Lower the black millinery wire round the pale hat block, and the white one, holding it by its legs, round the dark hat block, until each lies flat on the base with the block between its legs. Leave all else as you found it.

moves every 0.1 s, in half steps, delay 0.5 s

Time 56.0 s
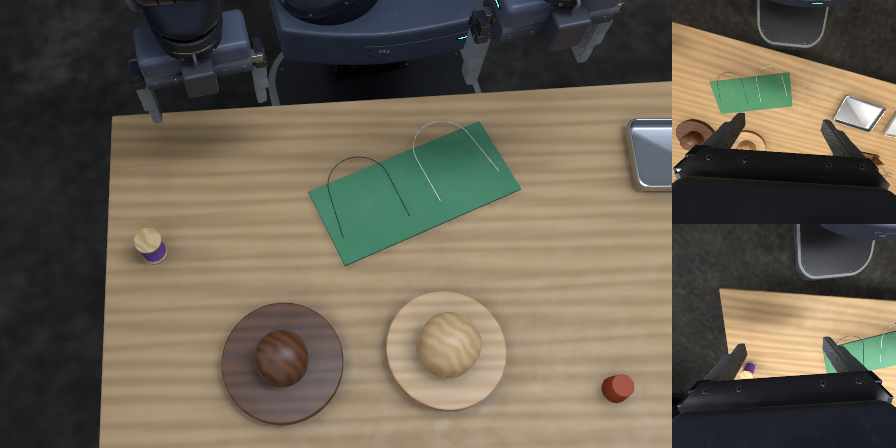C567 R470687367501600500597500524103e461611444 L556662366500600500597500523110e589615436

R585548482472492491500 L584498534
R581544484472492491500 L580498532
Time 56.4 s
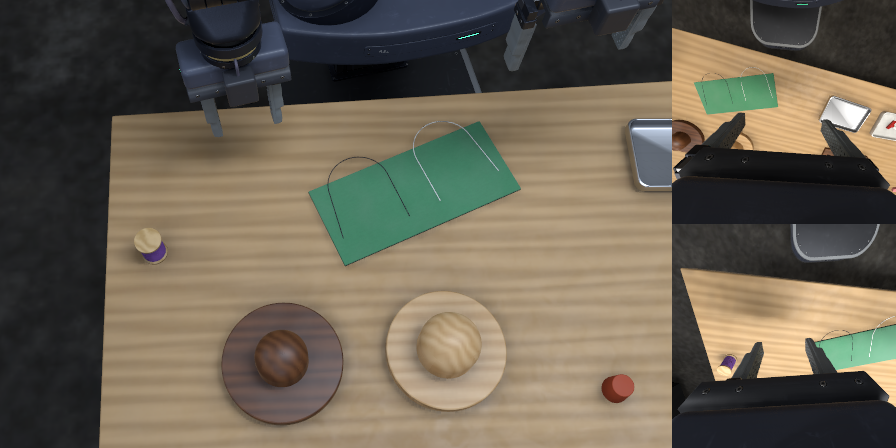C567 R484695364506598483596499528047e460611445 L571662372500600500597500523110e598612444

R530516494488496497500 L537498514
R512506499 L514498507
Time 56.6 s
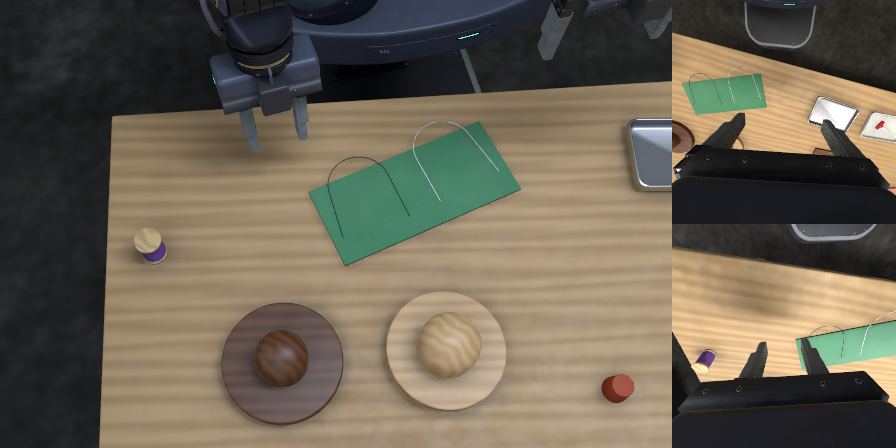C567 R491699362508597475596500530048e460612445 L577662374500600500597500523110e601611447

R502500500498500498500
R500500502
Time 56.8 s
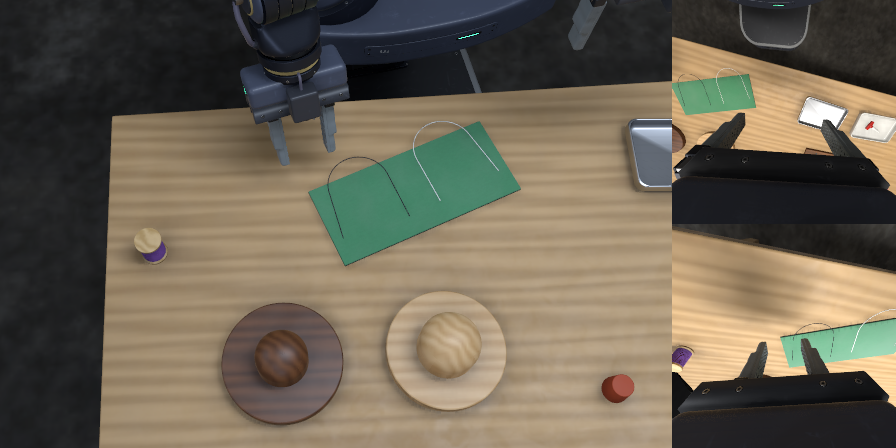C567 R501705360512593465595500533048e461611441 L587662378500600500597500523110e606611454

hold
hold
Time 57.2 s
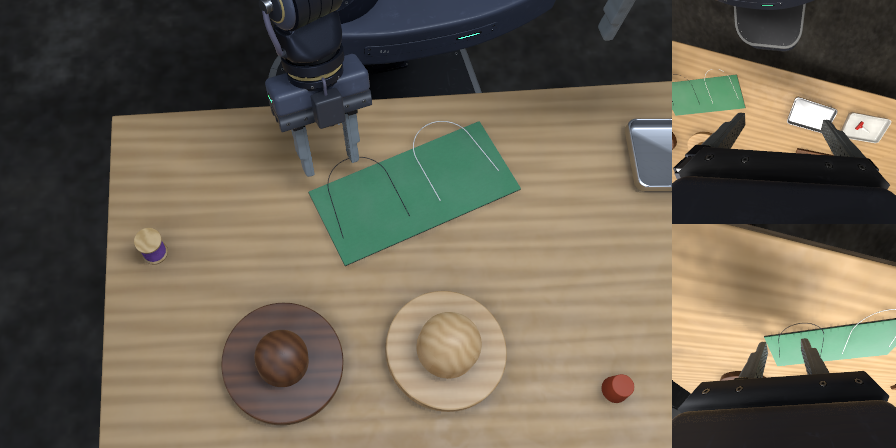C567 R505707359514591460594500534048e462612439 L592662380500600500597500523110e608611456

hold
R500496502 L500498504
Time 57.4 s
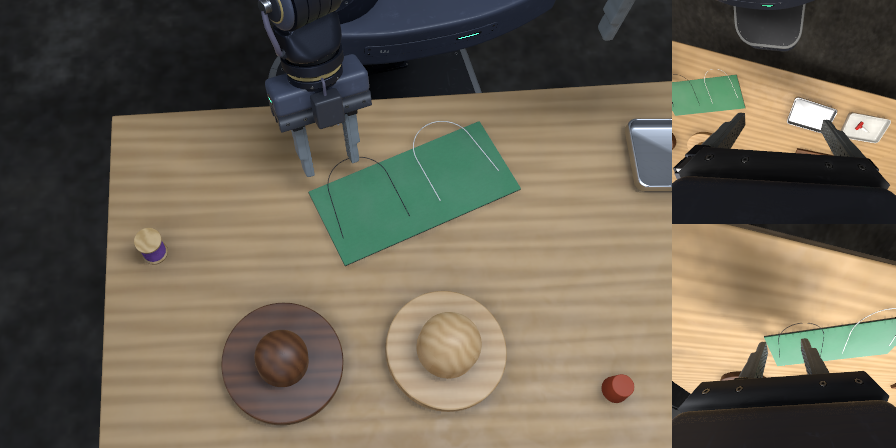C567 R505707359514591460594500534048e462612439 L592662380500600500597500523110e608611456

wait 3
R500514502 L500498502
R500528502
R500534502
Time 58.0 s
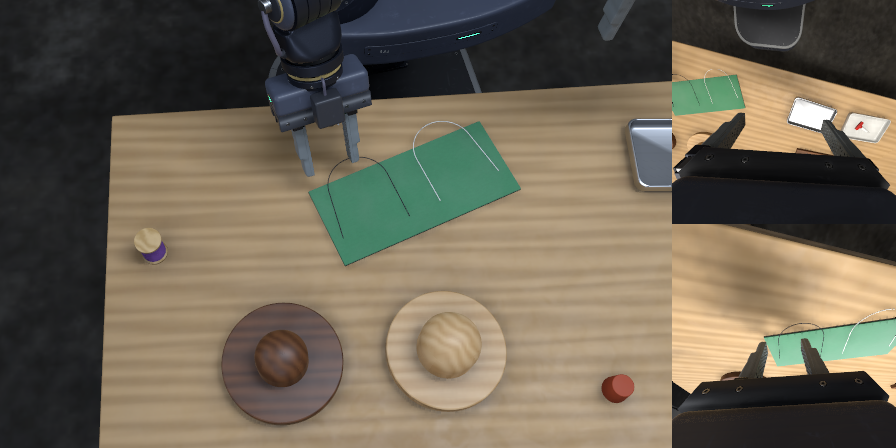C567 R505707359514591460594500534048e462612439 L592662380500600500597500523110e608611456

R498528504
R497518510
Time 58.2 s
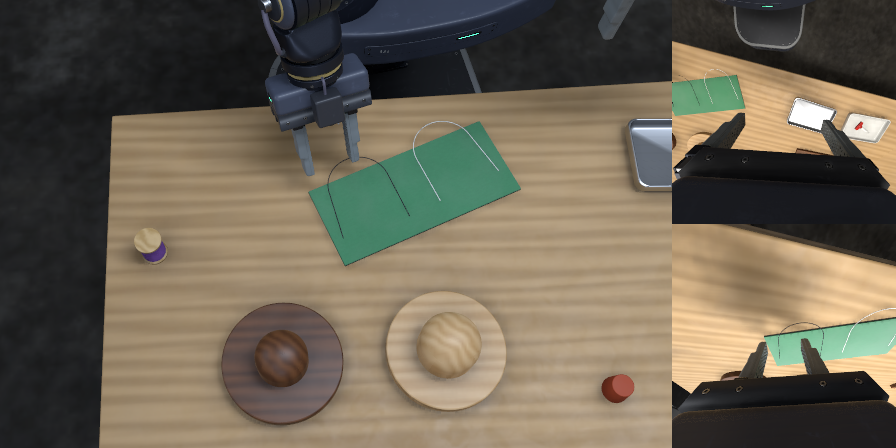C567 R505707359514591460594500534048e462612439 L592662380500600500597500523110e608611456

R495508516
R493502520
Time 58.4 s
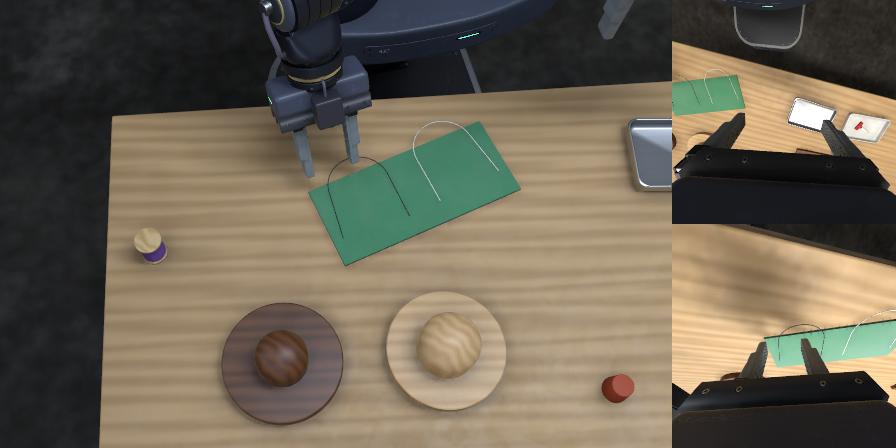C567 R505709360514591460594500534048e462612439 L592662380500600500597500523110e608611456

R493500524
R491500524
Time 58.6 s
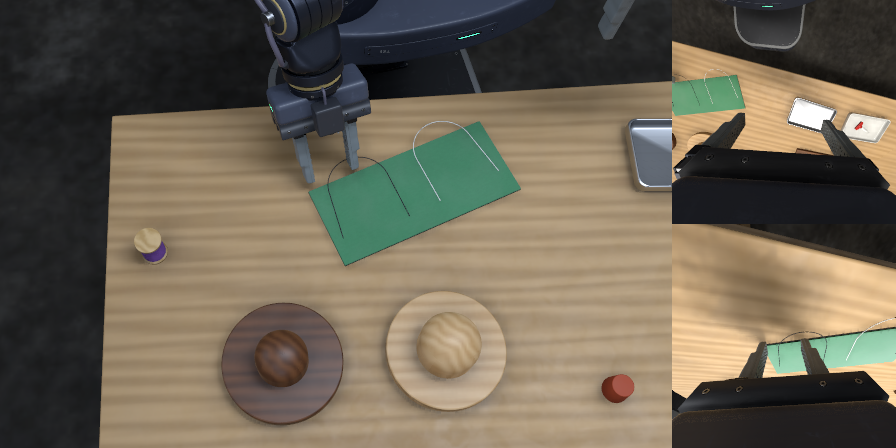C567 R505713360514591460594500534048e463612435 L592662380500600500597500523110e608611456

R491500526
R491500526
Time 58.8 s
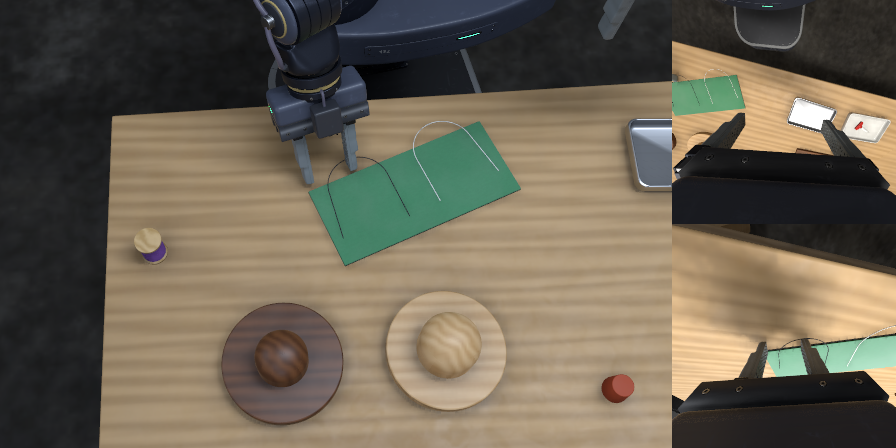C567 R505714361514591460594500534048e463612435 L592662380500600500597500523110e608611456

R491500526
R491500522
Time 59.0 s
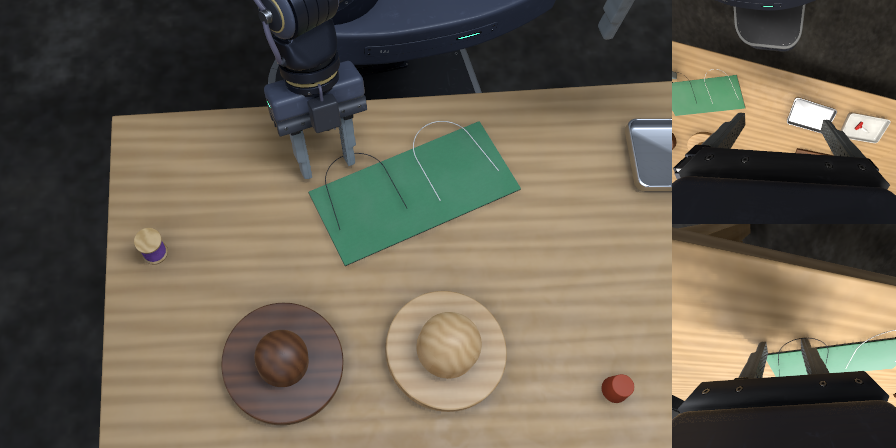C567 R504714363514590460594500534048e462612438 L592662380500600500597500523110e608611456

R493500520
R495500514
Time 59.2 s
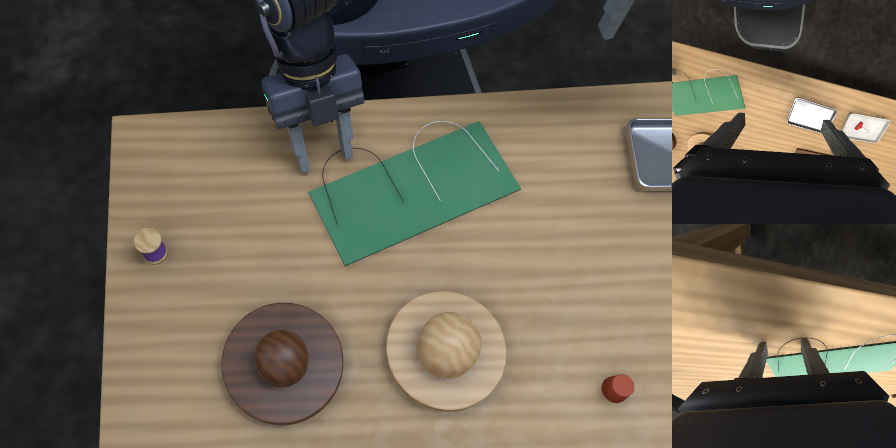C567 R503714366514590460594500534048e461611440 L592662380500600500597500523110e608611456

R497500510
R498500506
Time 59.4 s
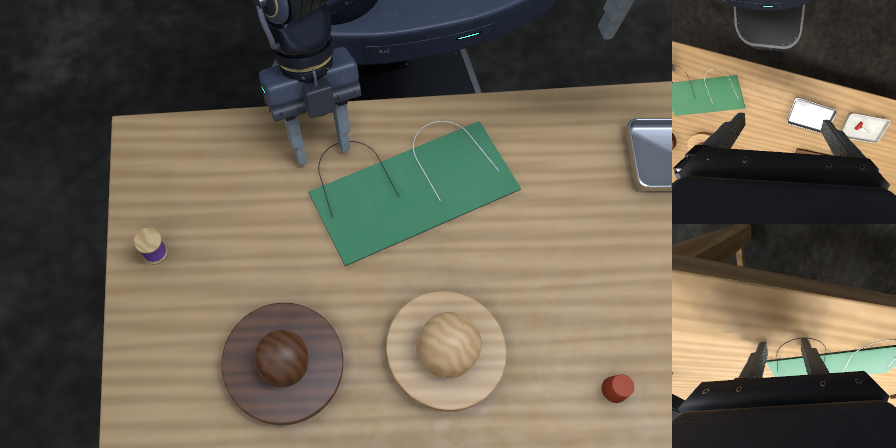C567 R502714368514590460594500534048e461611442 L592662380500600500597500523110e608611456

hold
hold
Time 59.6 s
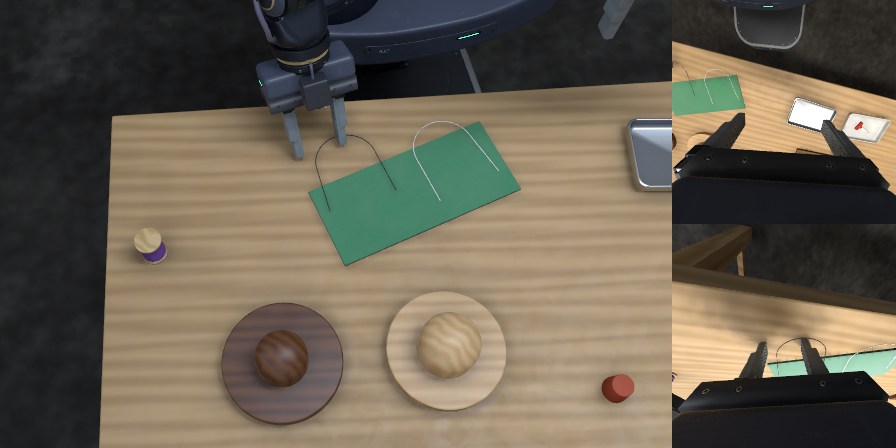C567 R501714370514590460594500534048e460612445 L592662380500600500597500523110e608611456

hold
R502486498494500498500
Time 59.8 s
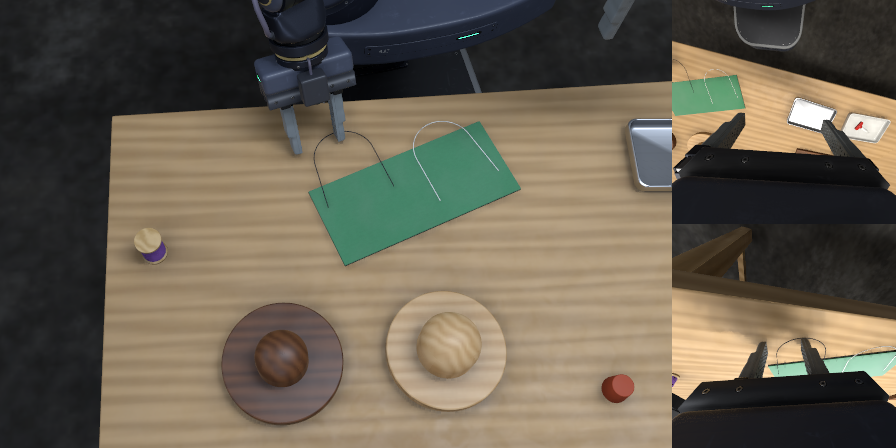C567 R501714371514590460594500534048e460612446 L592662380500600500597500523110e608611456

R506472492488500497540
R513472485478500493540
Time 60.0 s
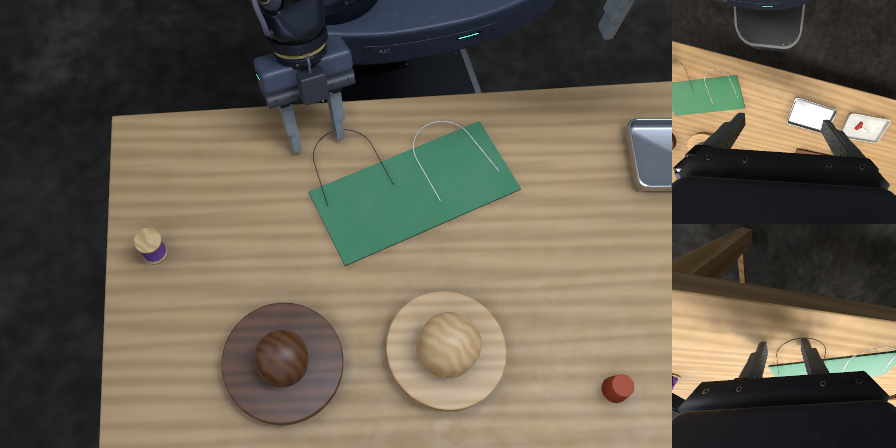C567 R501714372515590460594500534048e460612447 L592662380500600500597500523110e608611456

R519482483474502491540
R519492485476502491540
R515496487480500493534
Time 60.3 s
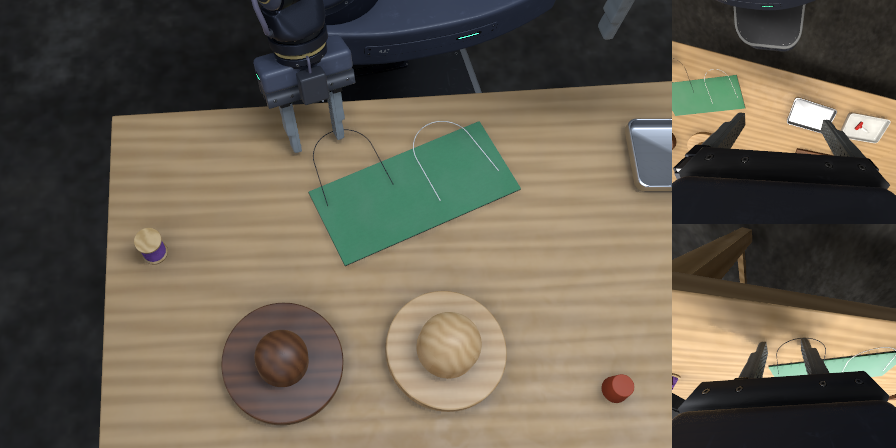C567 R501714372515590460594500534048e460612447 L592662380500600500597500523110e608611456

R514498491484500495500
R514498493486500495500
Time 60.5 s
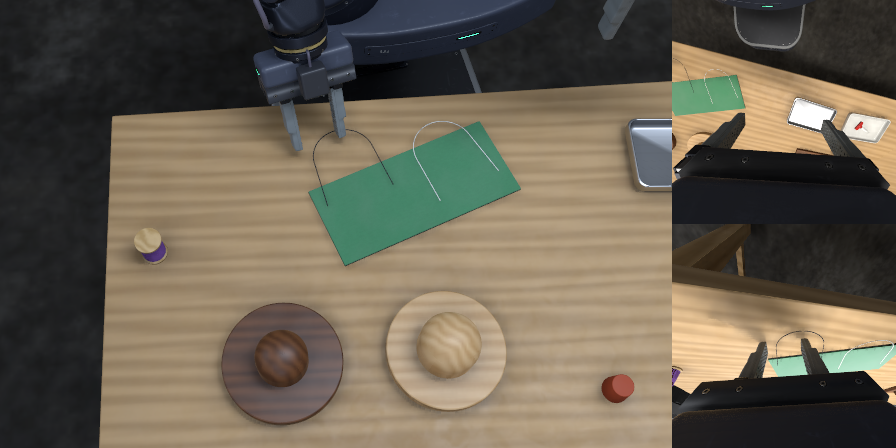C567 R501711370516588455594500534048e459612449 L592662380500600500597500523110e608611456

R512498491486500495500
R514500491486500495500
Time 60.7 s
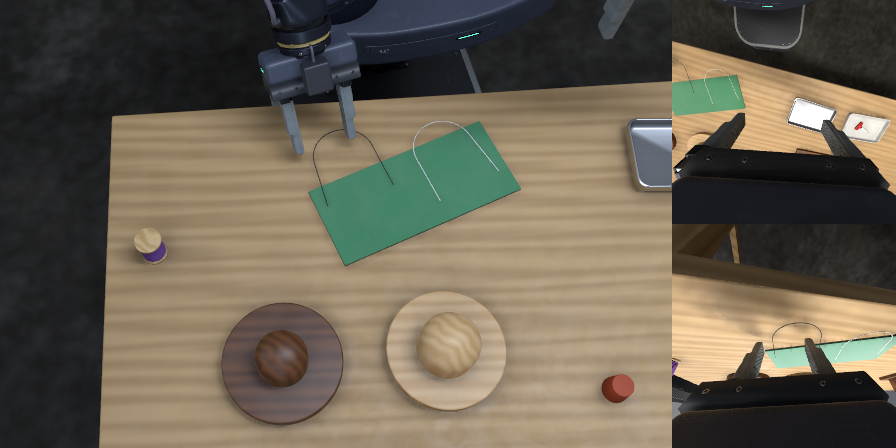C567 R503710368519582446594500533066e459612451 L592662380500600500597500523110e608611456

R514500493486500497500
R514498493484500495500
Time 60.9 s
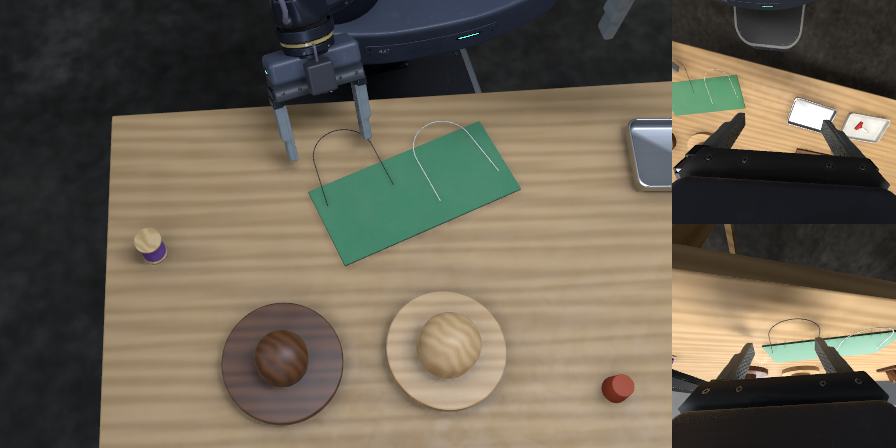C567 R505710367520578441594500533092e460612450 L592662380500600500597500523110e608611456

R511502489482500493500
R511506487478500491500
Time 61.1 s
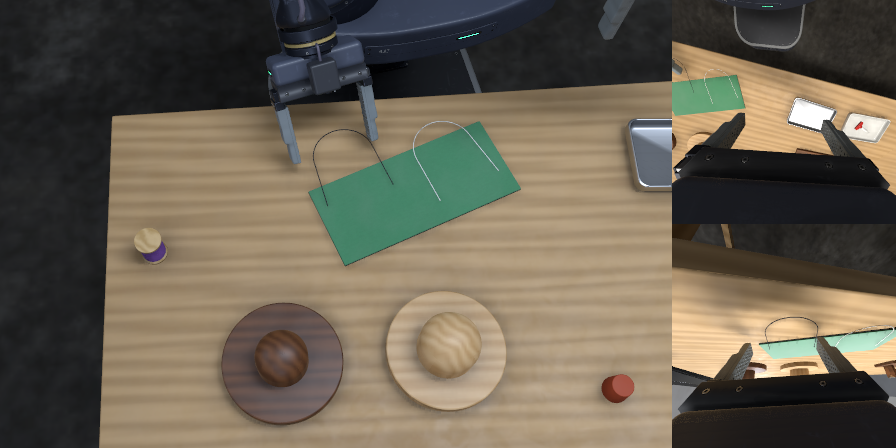C567 R507710366522574436594500533092e460611448 L592662380500600500597500523110e608611456

R510506494484500493500
R508502498
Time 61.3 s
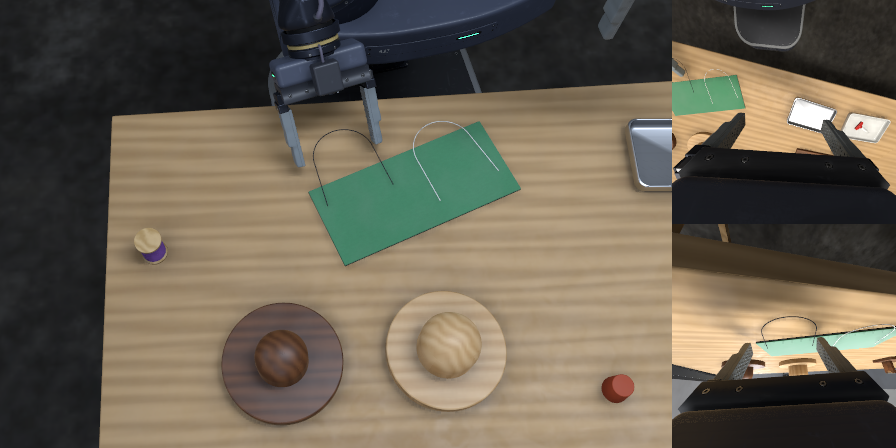C567 R508710365523570433594501533092e461611445 L592662380500600500597500523110e608611456

hold
hold
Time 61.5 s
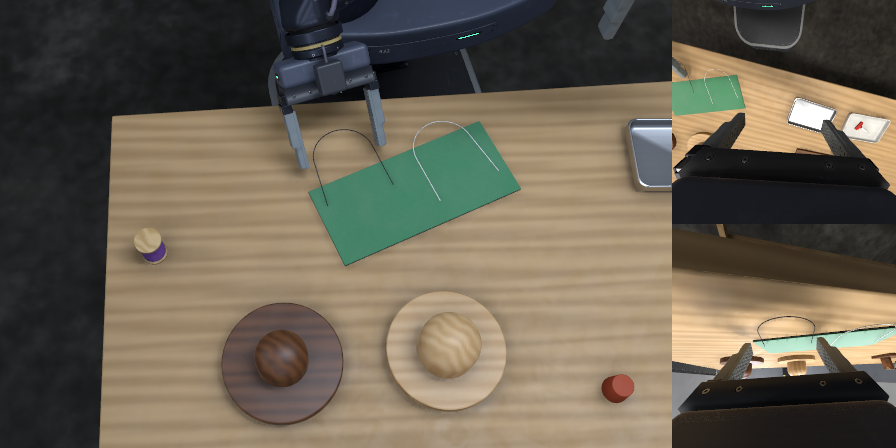C567 R509710364525565428594501533092e461611442 L592662380500600500597500523110e608611456

hold
R500502502
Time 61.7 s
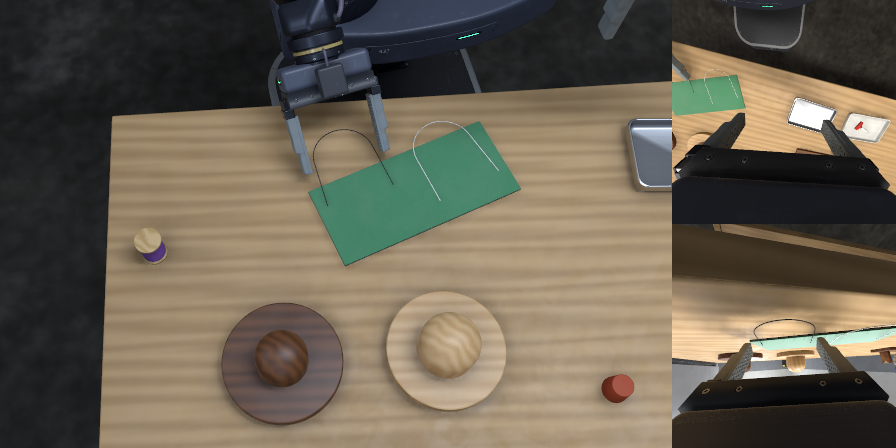C567 R510711363526560424594500533092e462612437 L592662380500600500597500523110e608611456

R502506502498498500500
R502508502
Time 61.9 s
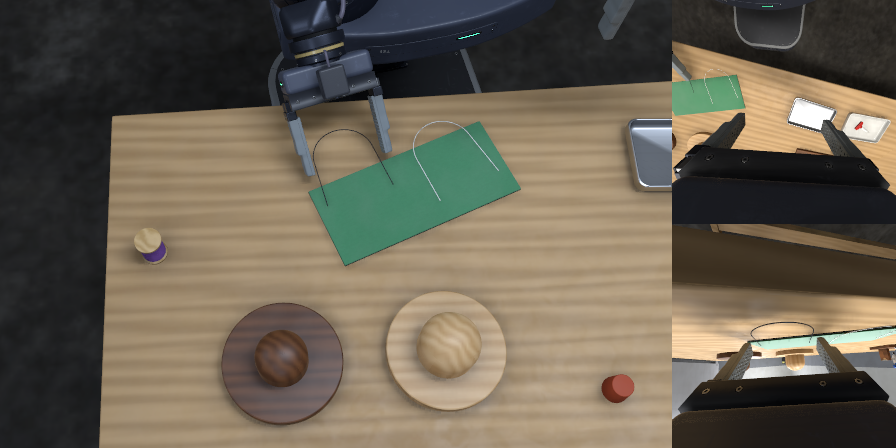C567 R511712362527559424594500533092e462612436 L592662380500600500597500523110e608611456

R500504502500500500500
hold
R500500502
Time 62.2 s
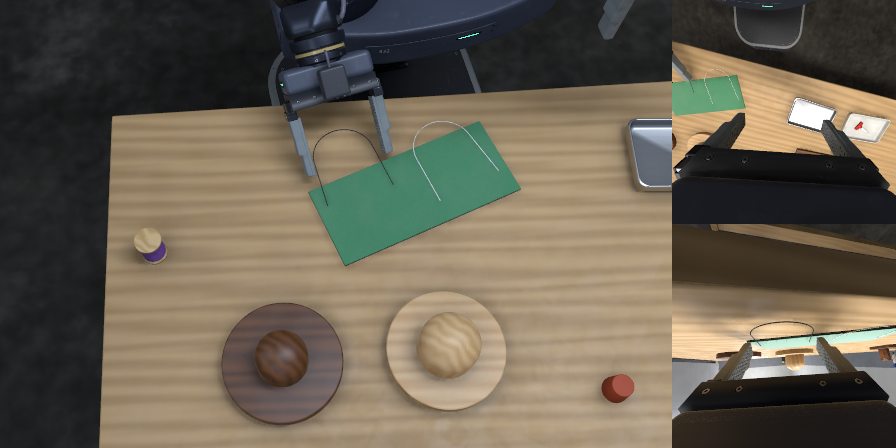C567 R511711362527559424594500533092e462612436 L592662380500600500597500523110e608611456

hold
R500500502500500500490
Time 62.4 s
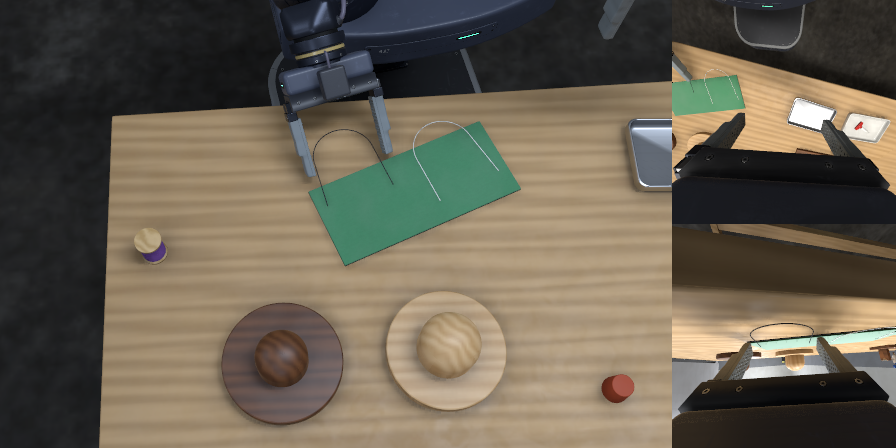C567 R511712362527559424594500533092e462612434 L592662380500600500597500523110e608611456

R500498502
hold
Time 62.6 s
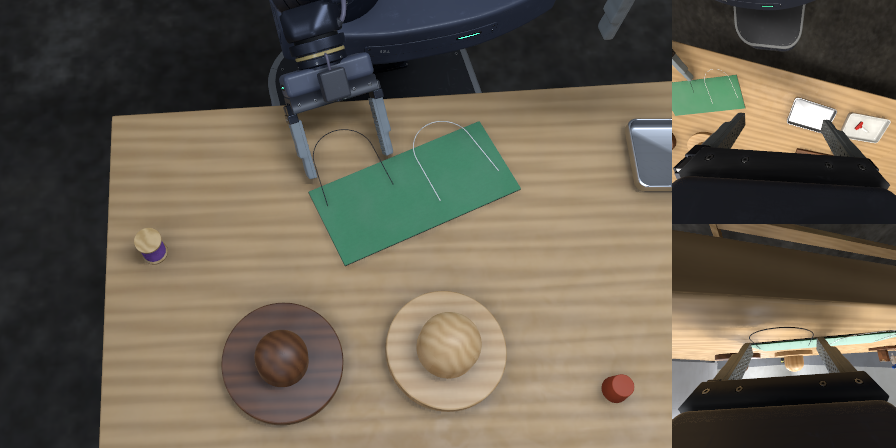C567 R511713362527559424594500534092e462612433 L592662380500600500597500523110e608611456

hold
hold
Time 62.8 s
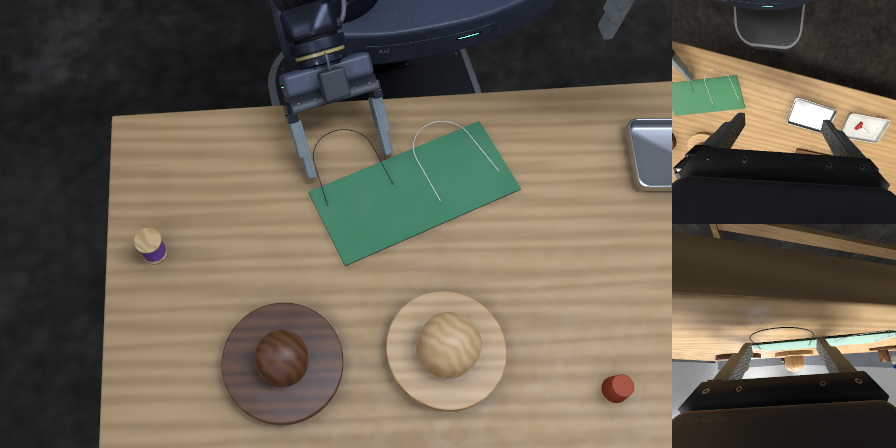C567 R511713362527559424594500533092e462612433 L592662380500600500597500523110e608611456

R500498502500500500497
hold
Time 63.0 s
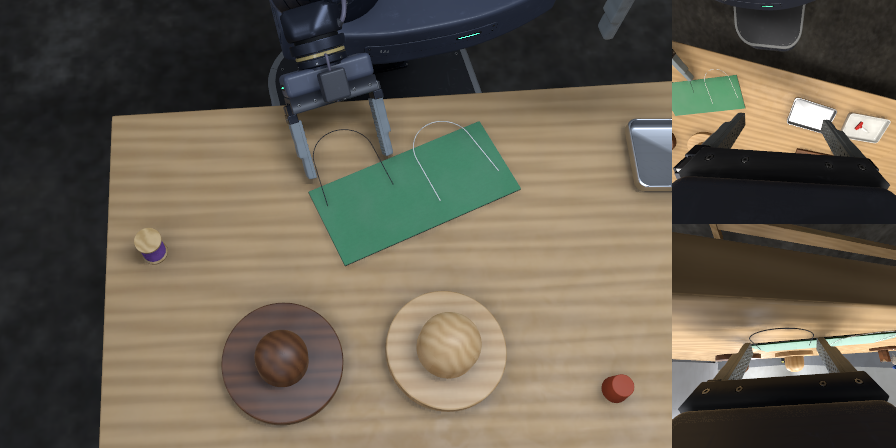C567 R511713362527559424594500533092e462612433 L592662380500600500597500523110e608611456

R500498502500500500490
R500500502500500500490
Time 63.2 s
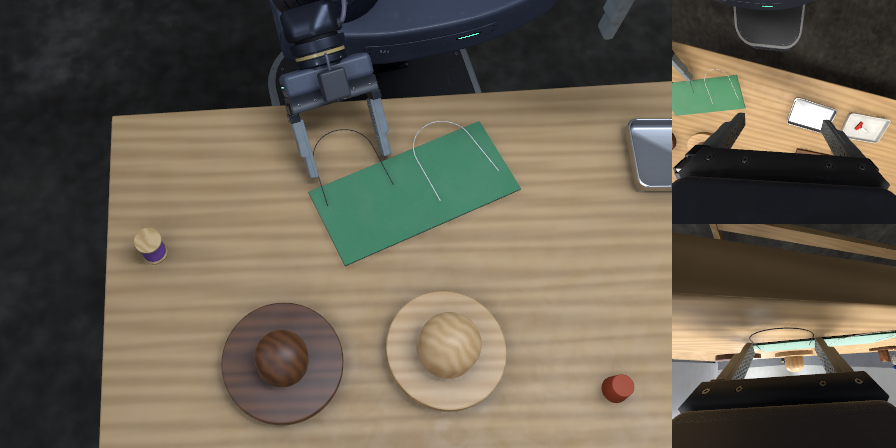C567 R511713362527559424594500533083e462612433 L592662380500600500597500523110e608611456

R500500502500500500505
R500500502
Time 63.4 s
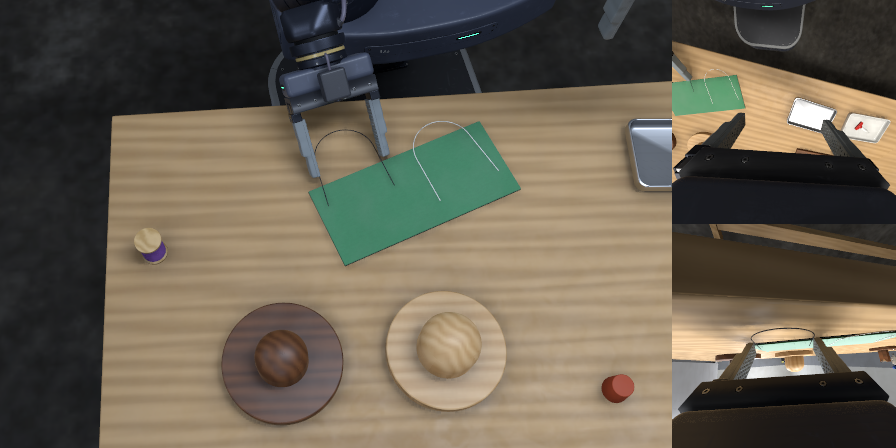C567 R511713362527559424594500533083e462612433 L592662380500600500597500523110e608611456

hold
hold
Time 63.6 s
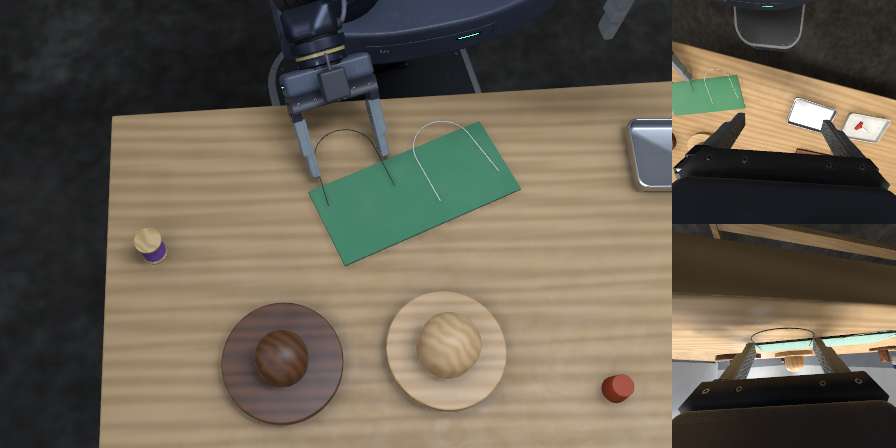C567 R511713362527559424594500533083e462612433 L592662380500600500597500523110e608611456

R500498502
hold
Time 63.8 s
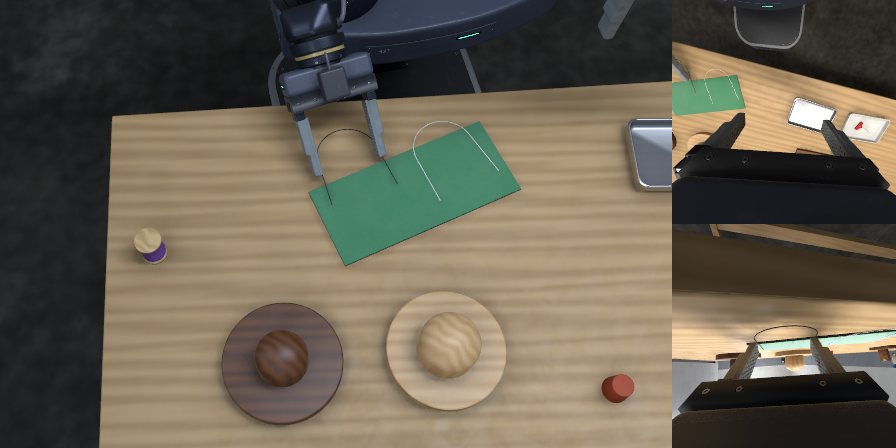C567 R511713362527559424594500533073e462612434 L592662380500600500597500523110e608611456

R500498502500500500511
hold
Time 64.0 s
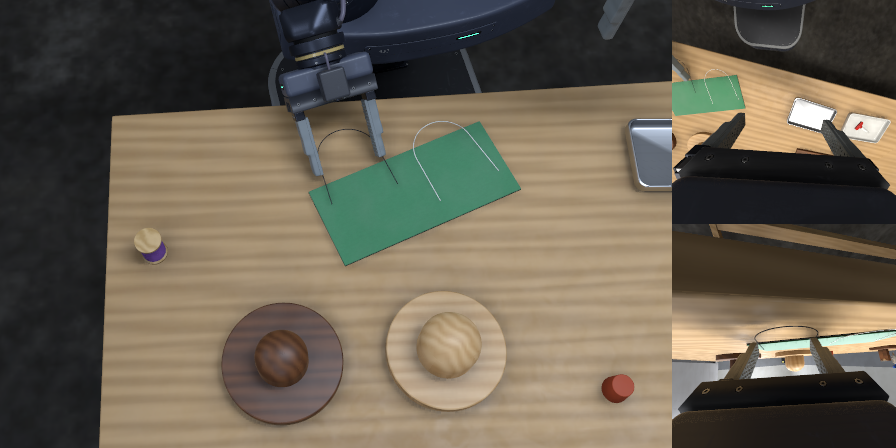C567 R511713362527559424594500533073e462612434 L592662380500600500597500523110e608611456

hold
R498492502
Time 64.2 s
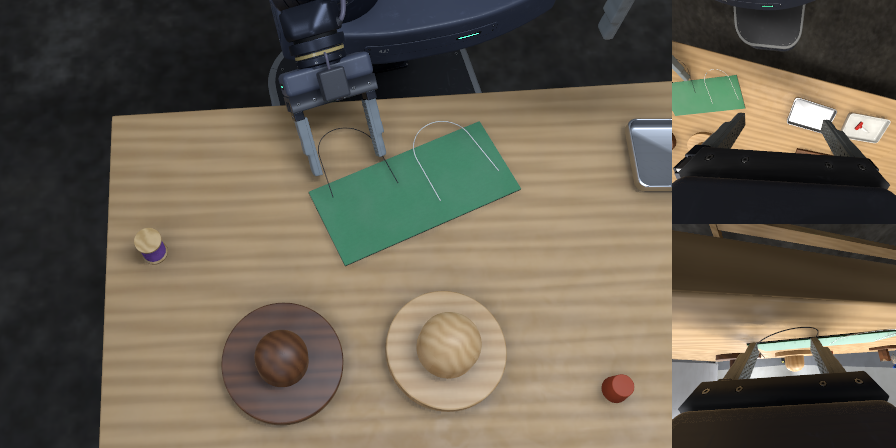C567 R511713362527559424594500533082e462612434 L592662380500600500597500523110e608611456

R500484502
R500482502
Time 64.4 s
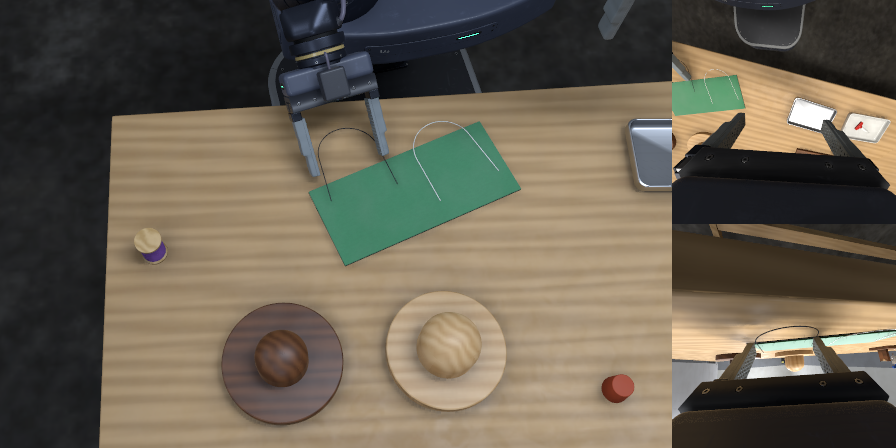C567 R511713362527559424594500533089e462612434 L592662380500600500597500523110e608611456

hold
R500496500
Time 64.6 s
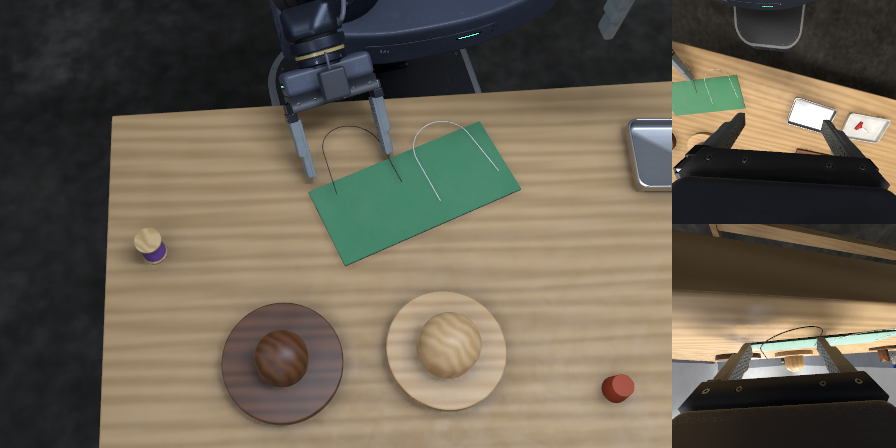C567 R511713362527559424594500533093e462612434 L592662380500600500597500523110e608611456

hold
R500498502
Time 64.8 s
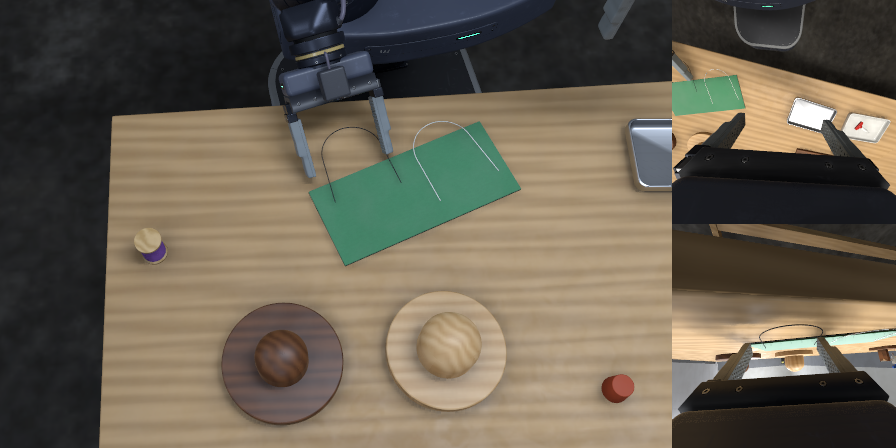C567 R511712362527559424594500533093e462612435 L592662380500600500597500523110e608611456

hold
hold
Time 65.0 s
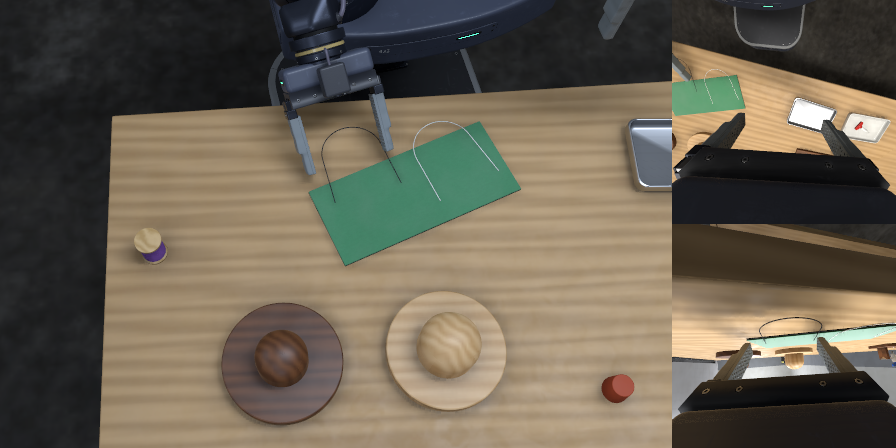C567 R511710363527559424594500533093e462612438 L592662380500600500597500523110e608611456

R506500504
R514500505498502500500
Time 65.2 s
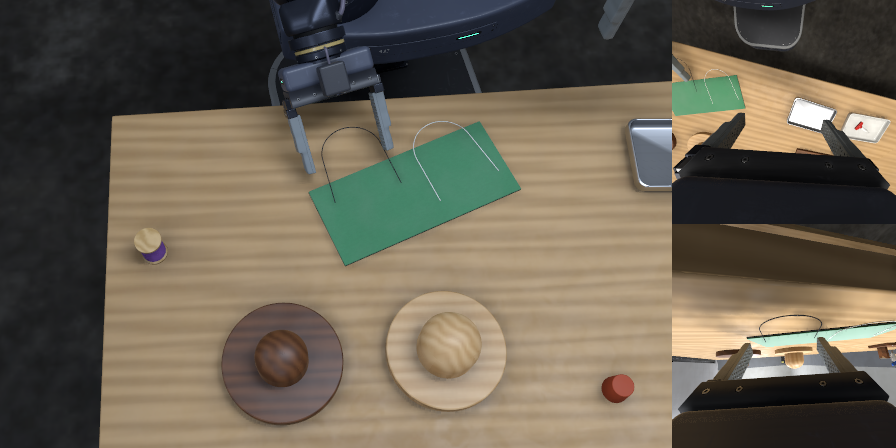C567 R511710362527559424594500533093e462612438 L592662380500600500597500523110e608611456

R514504505
R508508504500502500500
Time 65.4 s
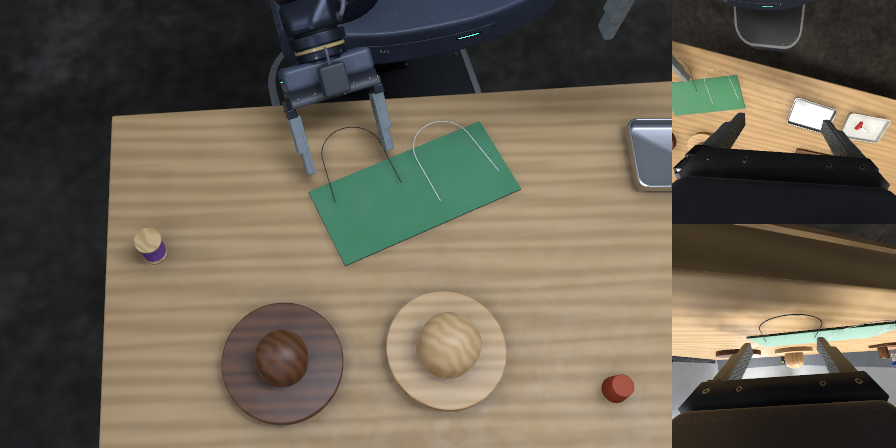C567 R511710362527559424594500533093e462612438 L592662380500600500597500523110e608611456

R502508504
R502504502500502500500
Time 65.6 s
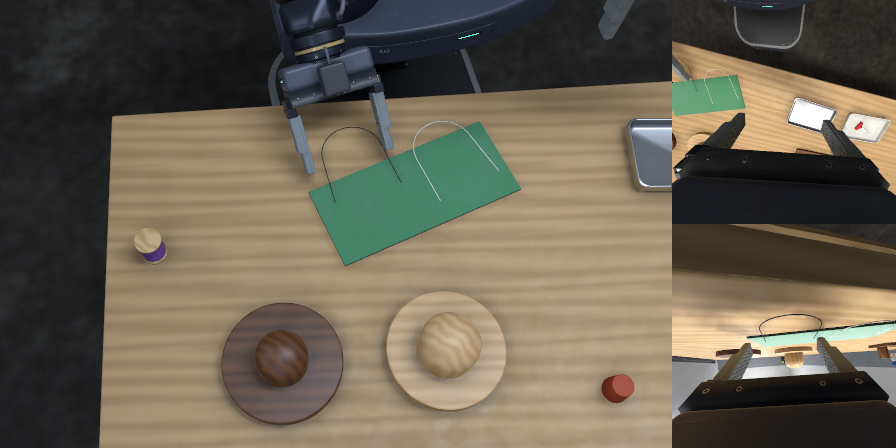C567 R511710362527559424594500533093e462612438 L592662380500600500597500523110e608611456

hold
R500498502
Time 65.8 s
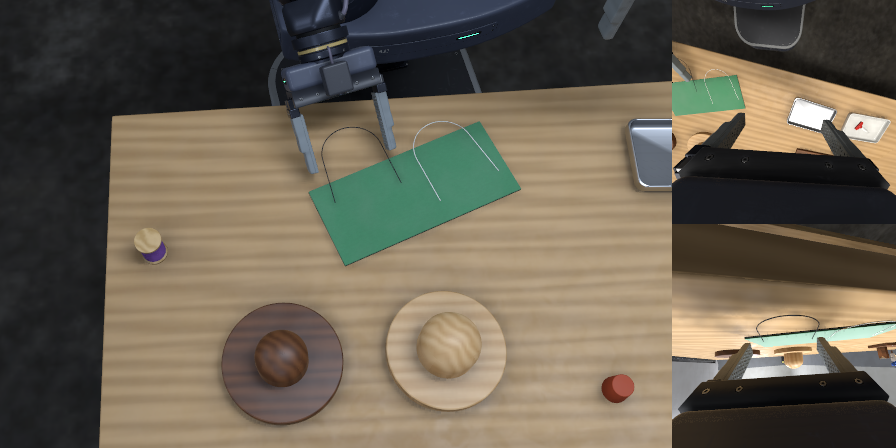C567 R513710363526559423594500533093e462612436 L592662380500600500597500523110e608611456

hold
hold
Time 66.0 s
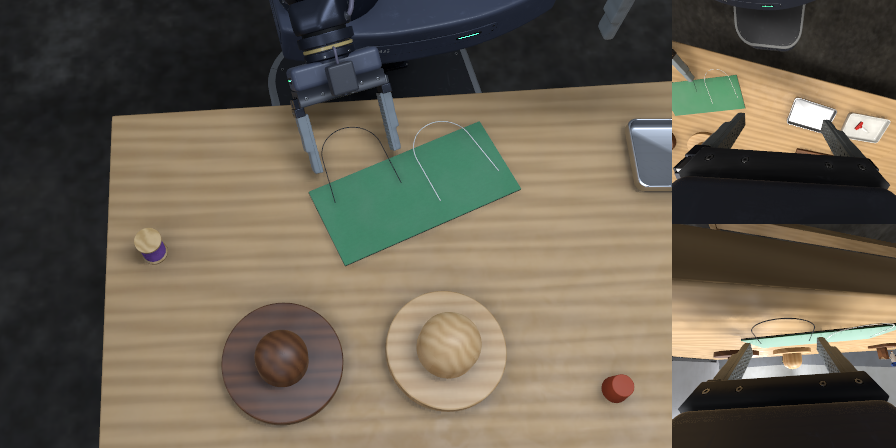C567 R513711363526559423595500532093e463612434 L592662380500600500597500523110e608611456

R500500502
R500504502
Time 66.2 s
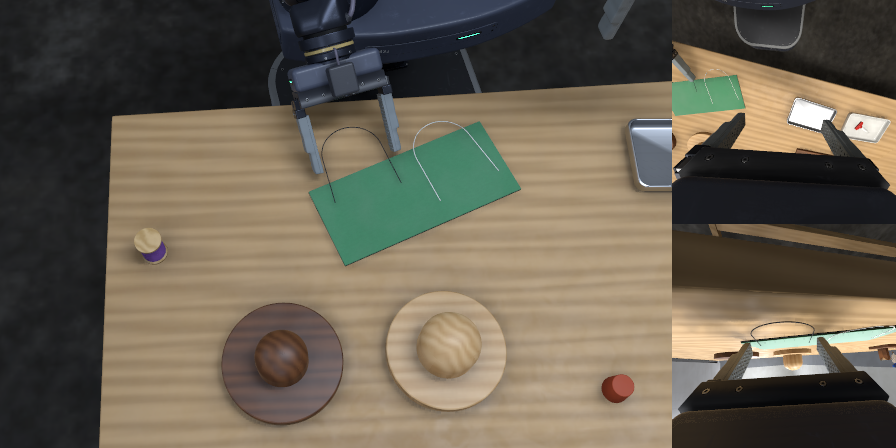C567 R514712363525559423595500531093e463612433 L592662380500600500597500523110e608611456

R500508502
R498506502
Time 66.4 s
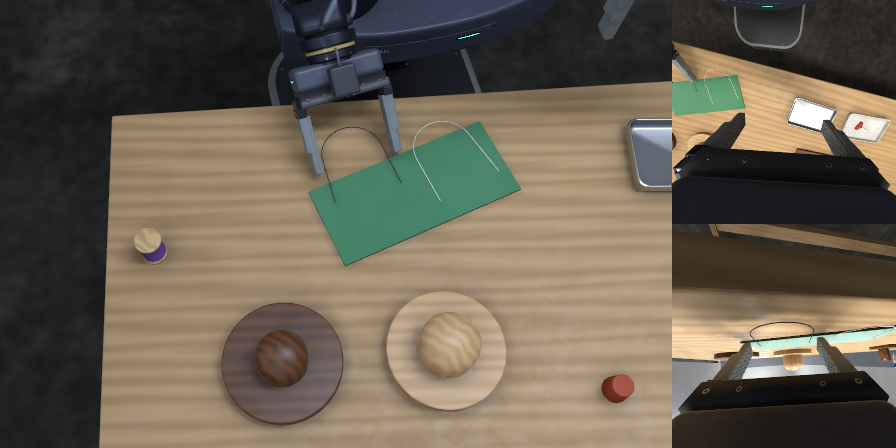C567 R514712363525559423595500531093e463612434 L592662380500600500597500523110e608611456

R498504504
hold
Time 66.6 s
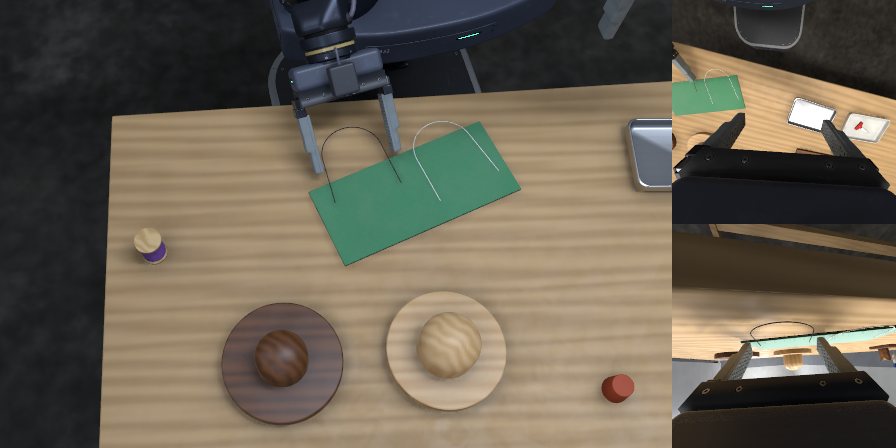C567 R513712363525559423595500531093e463612434 L592662380500600500597500523110e608611456

hold
hold
